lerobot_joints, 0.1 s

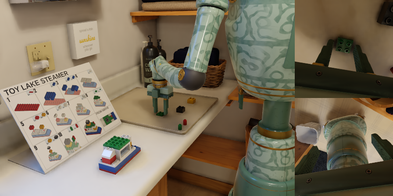R joints -1 2 -43 96 38 -114 80, 250 -35 14, 0 0 -100, 0 -100 0, 110. L joints -14 16 16 102 55 -111 -17, 258 404 25, 0 0 -100, -66 -75 0, 42. Torso joints 528. Base. Camera -943 589 522, 94 -10 -34, -12 -99 -5
{"right_j1.pos": -0.8, "right_j2.pos": 1.7, "right_j3.pos": -42.7, "right_j4.pos": 95.8, "right_j5.pos": 37.5, "right_j6.pos": -114.0, "right_j7.pos": 80.3, "right_grip.pos": 100, "left_j1.pos": -14.0, "left_j2.pos": 15.9, "left_j3.pos": 16.3, "left_j4.pos": 102.1, "left_j5.pos": 55.3, "left_j6.pos": -111.1, "left_j7.pos": -17.1, "left_grip.pos": 39, "t1.pos": 527.7, "forward.pos": 0.0, "left.pos": 0.0, "turn_left.pos": 0.0}

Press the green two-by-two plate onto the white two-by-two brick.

{"right_j1.pos": -0.8, "right_j2.pos": 1.7, "right_j3.pos": -42.7, "right_j4.pos": 95.8, "right_j5.pos": 37.5, "right_j6.pos": -114.0, "right_j7.pos": 80.3, "right_grip.pos": 100, "left_j1.pos": -14.1, "left_j2.pos": 15.8, "left_j3.pos": 16.3, "left_j4.pos": 102.2, "left_j5.pos": 55.2, "left_j6.pos": -111.0, "left_j7.pos": -17.0, "left_grip.pos": 2, "t1.pos": 527.7, "forward.pos": -0.1, "left.pos": 0.1, "turn_left.pos": 0.0}
